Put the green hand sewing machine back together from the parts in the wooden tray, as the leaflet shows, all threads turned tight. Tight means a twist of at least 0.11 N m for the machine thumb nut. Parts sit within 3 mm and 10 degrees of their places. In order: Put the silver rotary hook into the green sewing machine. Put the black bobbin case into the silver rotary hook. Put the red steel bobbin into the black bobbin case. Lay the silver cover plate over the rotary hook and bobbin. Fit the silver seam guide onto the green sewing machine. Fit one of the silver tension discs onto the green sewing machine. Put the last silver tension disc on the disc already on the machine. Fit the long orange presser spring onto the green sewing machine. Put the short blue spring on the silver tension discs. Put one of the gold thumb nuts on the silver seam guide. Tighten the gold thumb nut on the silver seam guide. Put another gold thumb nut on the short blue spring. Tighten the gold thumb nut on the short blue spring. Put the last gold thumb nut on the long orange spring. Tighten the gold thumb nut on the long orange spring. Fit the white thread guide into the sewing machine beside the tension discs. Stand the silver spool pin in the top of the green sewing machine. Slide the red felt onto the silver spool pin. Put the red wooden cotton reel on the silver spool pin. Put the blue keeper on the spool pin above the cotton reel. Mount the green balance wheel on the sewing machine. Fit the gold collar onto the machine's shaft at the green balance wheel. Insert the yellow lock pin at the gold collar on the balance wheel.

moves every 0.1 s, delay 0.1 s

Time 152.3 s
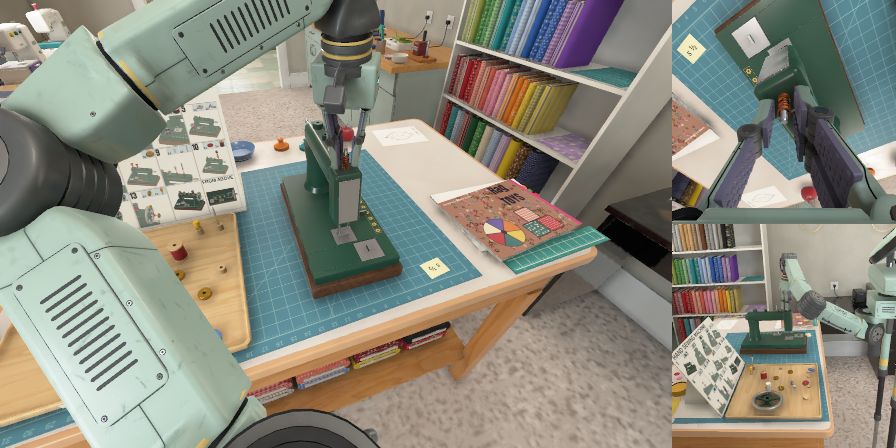C544 R504559355503599512403500523019e435534299 E483543

hold
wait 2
R498490492499496499500
R494484482499491498500
R486494471498484497500
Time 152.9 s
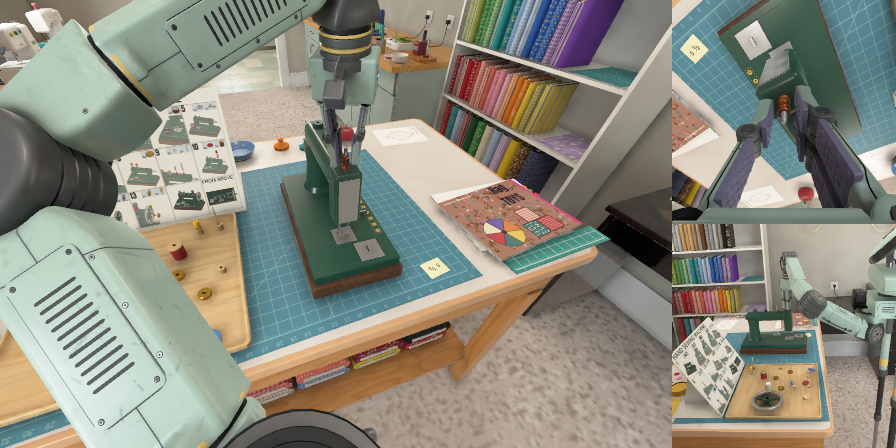C544 R502555351503599511401501517019e434532296 E483543

R477510464496476497500
R468519467496471496500e471504457
R462523474497469496500
R458524481497469497500
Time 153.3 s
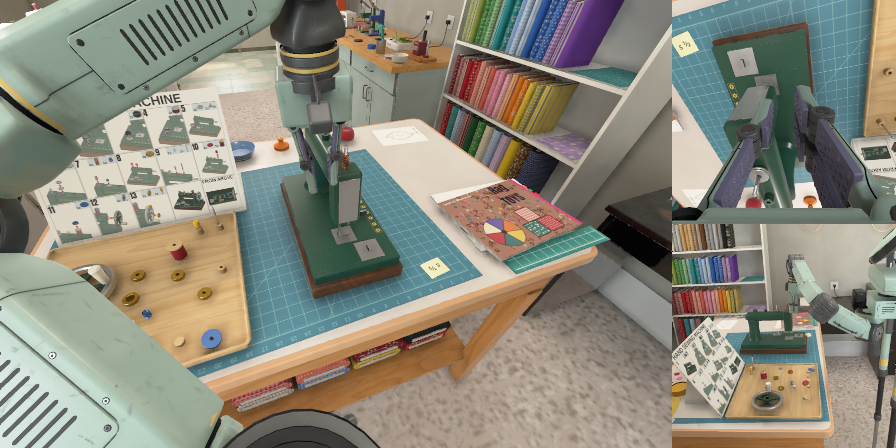C544 R489562338505600509403507476019e422534279 E483543

R456524486497469498500
R455523489497470498500
R455523490497470498500e486508459
R455524489498471498500e489507459
